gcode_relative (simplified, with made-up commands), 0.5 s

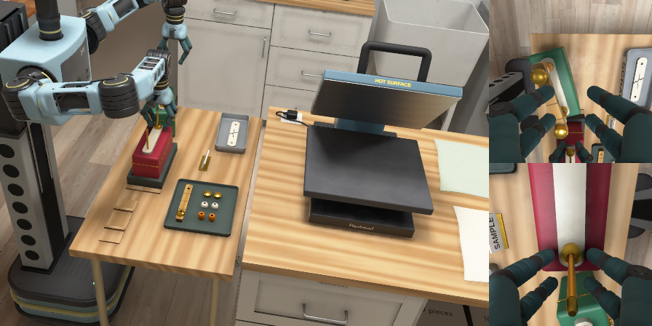R 362 45 137, 0 0 -100, -100 1 0, 34, tips 18 -25 131, 19 25 131, -19 23 131, -19 -23 131. L 361 268 261, 0 0 -100, 100 -1 0, 35, tips 18 26 131, 19 -25 131, -19 -25 131, -19 25 131. Base. Camera 736 -1334 1090, -4 79 -61, 99 12 9

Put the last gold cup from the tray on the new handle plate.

T1 G91 G1 X-0.1 Y-0.8 Z44.4 A0.0 B0.0 C0.0 S33.8
